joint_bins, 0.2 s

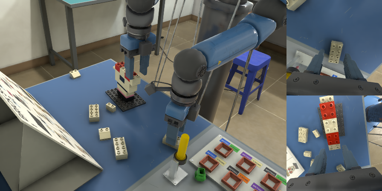R joints -39 -5 107 0 -101 -43, 330 -11 144, 0 0 -100, -99 14 0, 42. L joints -6 -12 95 0 -84 113, 353 187 46, 0 0 -100, -96 -29 0, 52. Torso joints 820. Base. Camera 785 457 539, -58 -55 -59, -72 69 7

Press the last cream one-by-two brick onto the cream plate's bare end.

136 132 133 128 120 90 104 128 128 128 128 128 128 141 128 128 128 128
